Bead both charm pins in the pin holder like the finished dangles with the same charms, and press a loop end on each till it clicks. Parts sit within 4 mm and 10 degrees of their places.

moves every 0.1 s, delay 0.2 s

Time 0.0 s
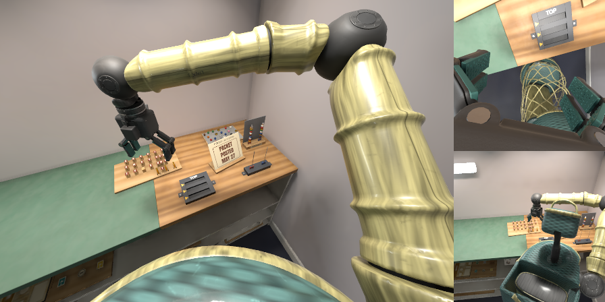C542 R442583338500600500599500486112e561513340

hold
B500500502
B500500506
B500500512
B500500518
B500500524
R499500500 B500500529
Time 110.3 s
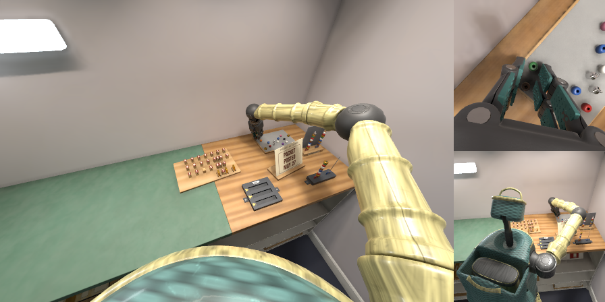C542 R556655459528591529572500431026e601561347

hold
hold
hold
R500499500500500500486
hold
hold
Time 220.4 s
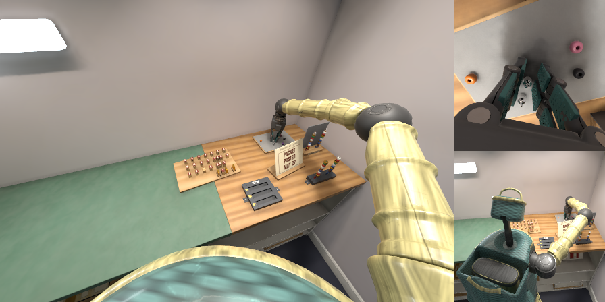C542 R583657452500600500597500475022e613559342

R498500494
R498500496
hold
hold
hold
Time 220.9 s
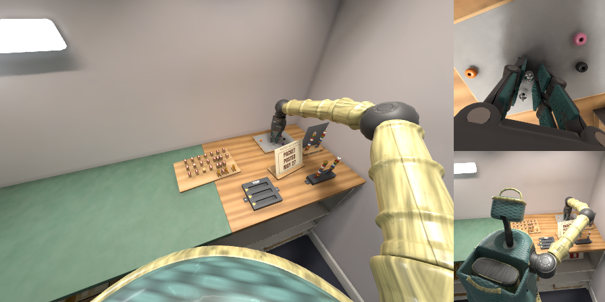C542 R582656449500600500597500475022e615557341

R500500500500500500479
hold
hold
hold
hold
hold
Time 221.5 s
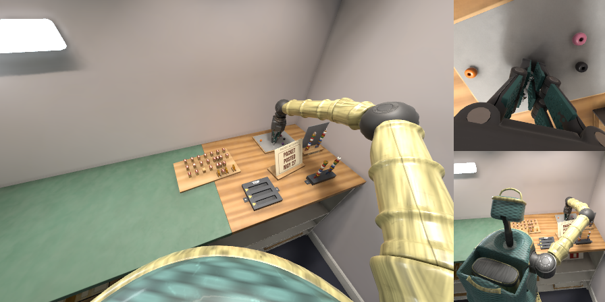C542 R582656449500600500597500475008e615557341

R499494500
R499483500e499488499
R499469500
R500456499
R500449499
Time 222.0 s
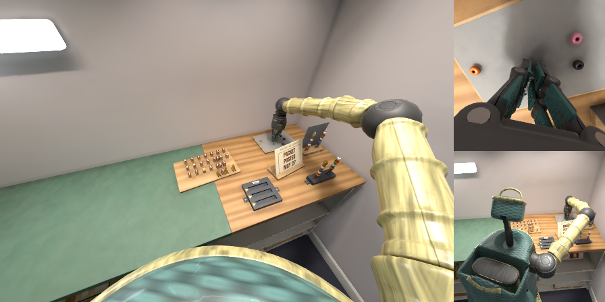C542 R582652449500600500597500475008e615555340

R500446500
R499446500499500500500
R500445500e496474494
R503446497e499473491
R507448492e505473487
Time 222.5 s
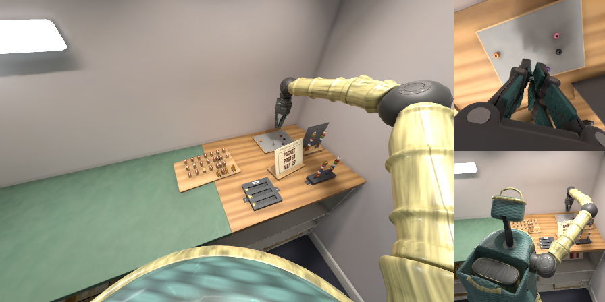C542 R582624449500600500597500475008e616542337

R515456483
R524467473
R530480466
R534490462
R536496459499501500500
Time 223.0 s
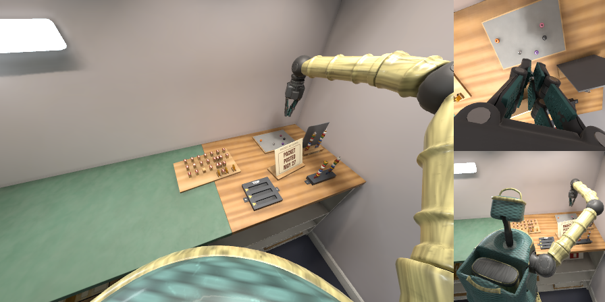C542 R590601440500600501597500475008e622528328

R536498458
R536499459
R536499459
R537499459e533497459
R536499458
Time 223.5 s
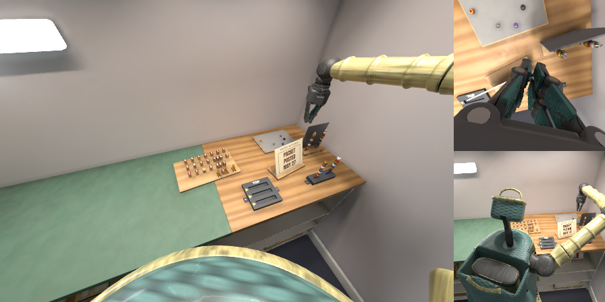C542 R609599419500600501597500475008e644523307

R535503459499501500500
R535510460
R533519463
R529527467
R523530473
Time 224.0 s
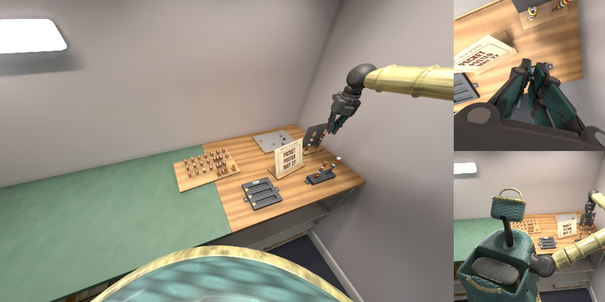C542 R627601399500600501596500474008e661524285

R518528479
R513522484
R508516488
R505508494
R502503498
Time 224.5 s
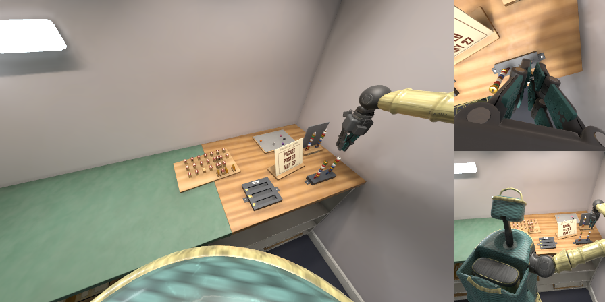C542 R639616384500600500597500474008e671533272

hold
hold
hold
R496501491
R493503484
R494506484
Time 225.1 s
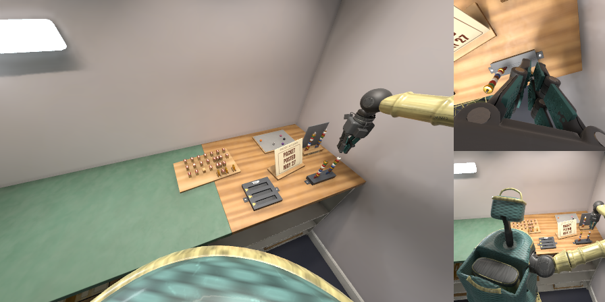C542 R640617383500600500596500474008e672534270

R496506490
R498505496
hold
R499499500
hold
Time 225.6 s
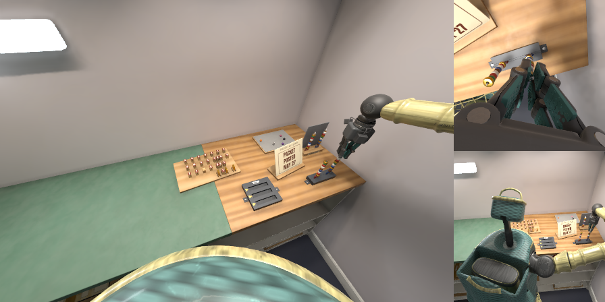C542 R638620377500600500596500474008e674536266

hold
R499500500
hold
R499501500
R499502500
R499504500
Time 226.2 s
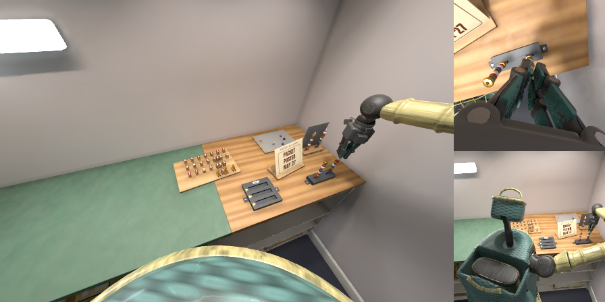C542 R638620377500600500596500474008e674536266

R499505500
R500506500
R500507499
R500509499
R500510500
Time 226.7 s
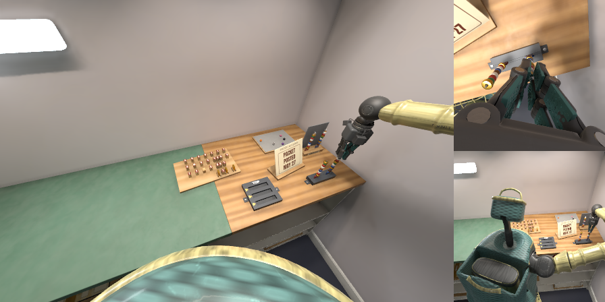C542 R638622378500600500596500474008e674536267

R500508500
hold
R500508499
hold
R500507500
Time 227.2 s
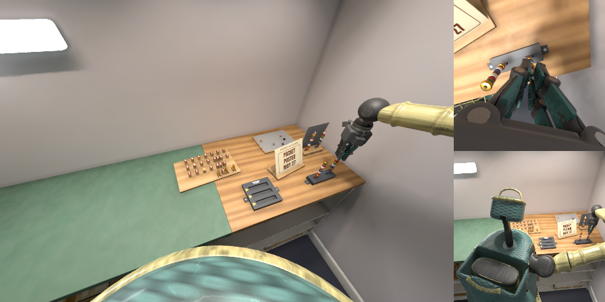C542 R638623378500600501596500474008e674537267

R500504500
R500499500
R500496499
R500493499
hold
R499497500
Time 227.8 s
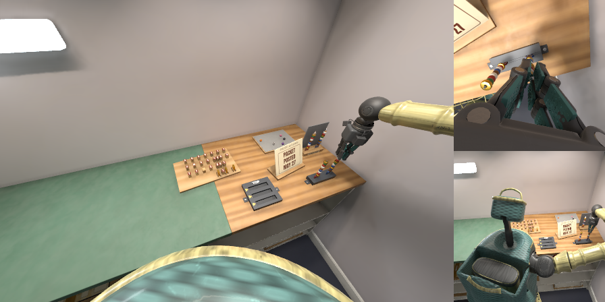C542 R638622377500600500596500474008e674536266

hold
hold
hold
R499501500
R499503500
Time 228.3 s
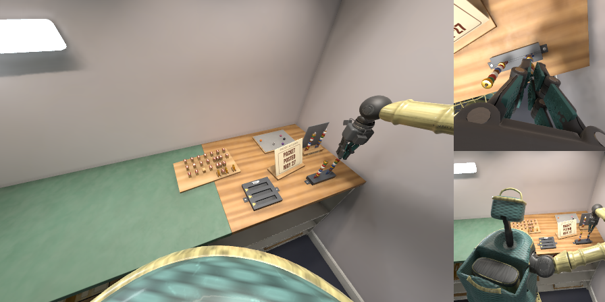C542 R638621377500600500596500474008e674536266

R499504500
hold
hold
R499500500
hold
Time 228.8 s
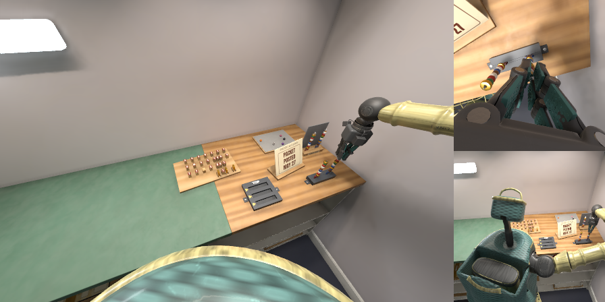C542 R638623377500600500596500474008e674536266

hold
hold
R499499499500500500515
hold
hold
hold
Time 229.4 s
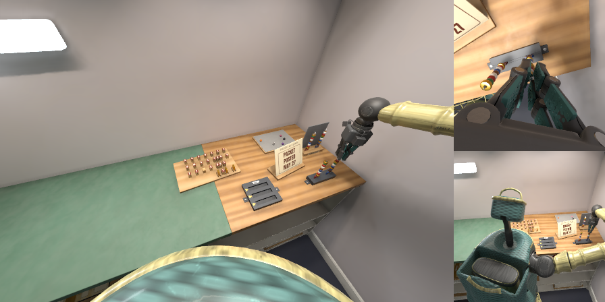C542 R638623377500600500596500474013e674536266

R499498500
R499488501
R498478502500501500500
R491472509500505500500
R482470518500510500500
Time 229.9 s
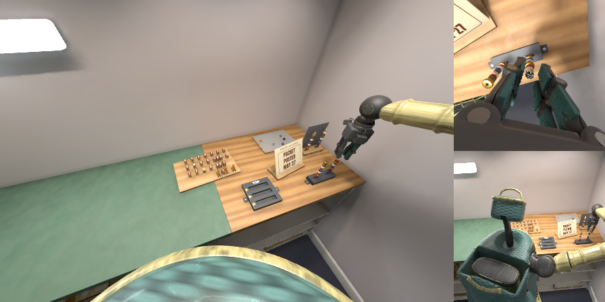C542 R638620378500600500596500474023e674536266

R473470527500515500500
R469472533500517500500
R466477536500518500500
R465483537500519500500
R464493537500519500500
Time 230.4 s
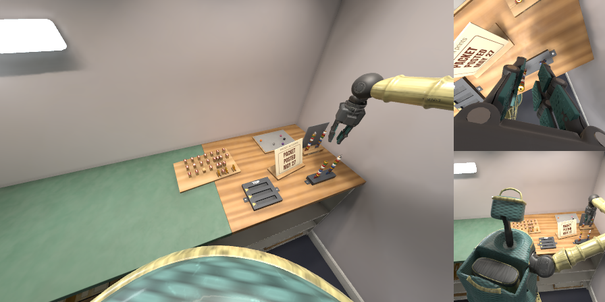C542 R626605390500600500588500452023e666526276

R462500539501519500500
R462506540501519500500
R462509540501519500500
R463510539501518500500
R463510539501518500500
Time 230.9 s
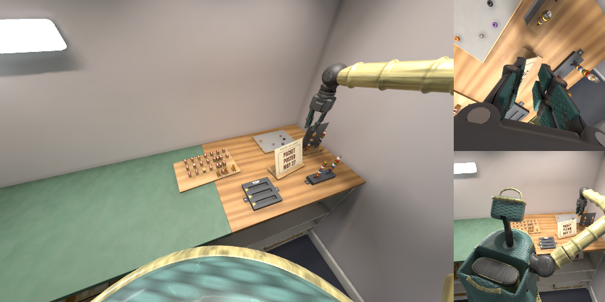C542 R607603412500600500565500424023e649519299

R463511539501519500500e459503539
R464513538501519500500e458505537
R469519533501518500500
R475527526501517500500
R483537519501515500500
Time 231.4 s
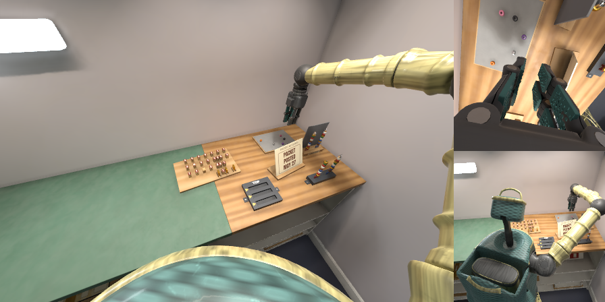C542 R587610432500600500535500406023e627521321

R489547513501512500500
R494553507501510500500
R498553502500509500500e495523512
R502546499500508500500e496518509
R502537499501506500500
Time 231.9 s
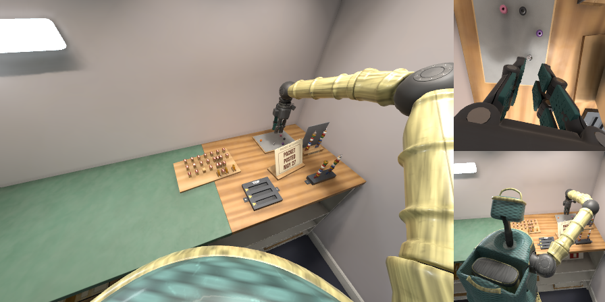C542 R579633440500600500511500401023e616532333

R500527499501504500500
R500517499501503500500
R500508499
hold
R499499500
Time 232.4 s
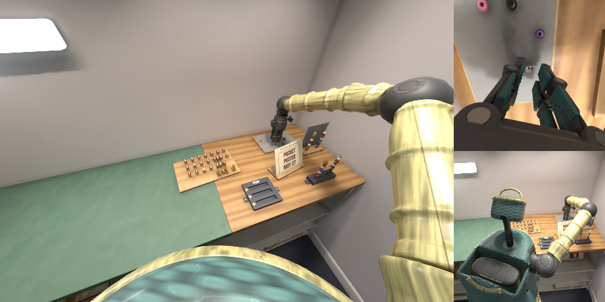C542 R580649440499600500501500400023e615540337

hold
R500502500
R500510500
R499518501
R499518501
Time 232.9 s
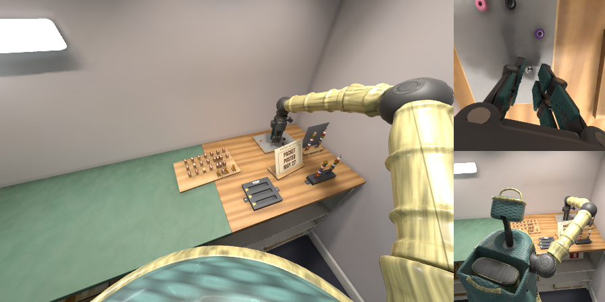C542 R580650440499600500501500400023e615540337

R499513500
R500506499
hold
hold
R499500500
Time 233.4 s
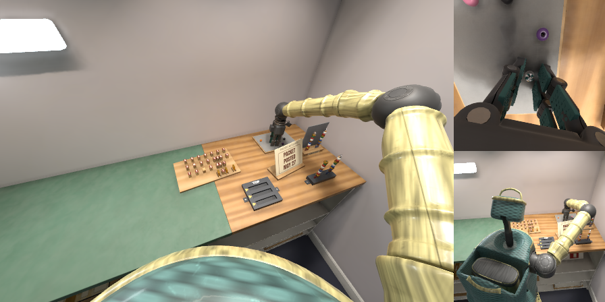C542 R580657440499600500502500400023e615545339

R499500500500500500477
hold
hold
hold
R500498500
R500489500
